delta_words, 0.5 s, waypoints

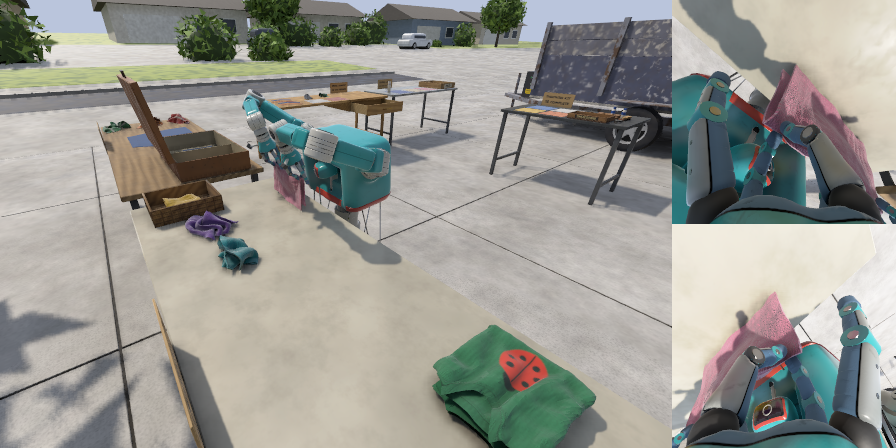R -298 486 1479, 25 95 17, 78 -31 54, 2, tips 0 -5 123, 75 0 122, 0 10 123, -75 0 122. L -164 484 1288, 25 95 18, -78 31 -54, 1, tips 0 3 124, 75 0 122, 0 -11 124, -75 0 122. Base. Camera 640, 0 49 87, 100 1 0

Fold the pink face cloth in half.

R left 3 down 2 near 2 tipaway 0 close 2t500516490i500500500m500476485r500500500 L left 3 down 3 near 2 tipaway 0 close 1t500482488i500500499m500527482r500500500 B500500500
